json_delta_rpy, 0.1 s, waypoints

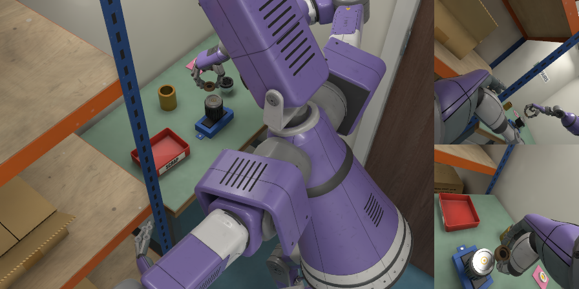R 454 -284 154, 0 0 -100, 93 37 0, 30, tips 15 24 124, 24 69 125, 7 69 125, -10 40 59. L 230 243 230, 4 -100 -3, -100 -4 -8, 96, tips 15 12 123, 21 -106 124, 4 -106 125, -13 -107 122. Base. Camera -139 626 1170, 34 -54 -77, -86 -50 -3

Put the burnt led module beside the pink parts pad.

{"right": {"position": {"x": 55.2, "y": -37.0, "z": -2.9}, "rotation": {"roll": 0.0, "pitch": -0.1, "yaw": 0.0}, "grip": 0.16, "thumb": {"thumb_x": 1.0, "thumb_y": 11.5, "thumb_z": -2.0}, "index": {"index_x": -0.9, "index_y": -5.7, "index_z": -1.2}, "middle": {"middle_x": -0.2, "middle_y": -3.6, "middle_z": -1.1}, "ring": {"ring_x": 0.0, "ring_y": 1.0, "ring_z": -2.0}}, "left": {"position": {"x": 0.2, "y": -0.2, "z": 0.0}, "rotation": {"roll": -0.1, "pitch": 0.0, "yaw": -0.1}}, "base": {"forward": -0.2, "left": 0.0, "turn_left": 0.0}}
